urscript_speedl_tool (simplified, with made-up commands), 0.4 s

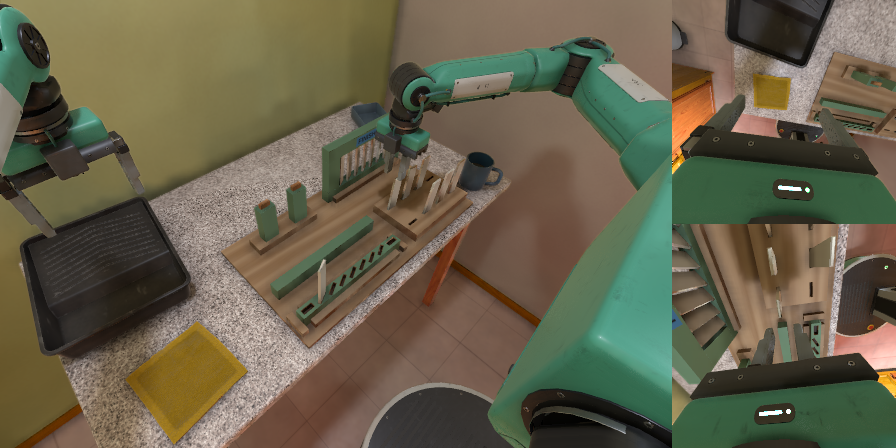R 157 520 653, 0 100 0, 72 0 -69, 28. L -329 348 348, 0 100 0, 69 0 72, 110. Camera 701, 2 74 68, 100 -3 0

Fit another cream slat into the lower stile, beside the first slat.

right: speedl(in_tool([0.064, -0.013, 0.097, 0.00, -0.01, 0.10]), a=5)
right: rq_move(189)
left: speedl(in_tool([0.000, 0.000, 0.000, 0.00, 0.00, 0.00]), a=5)
left: rq_move(0)
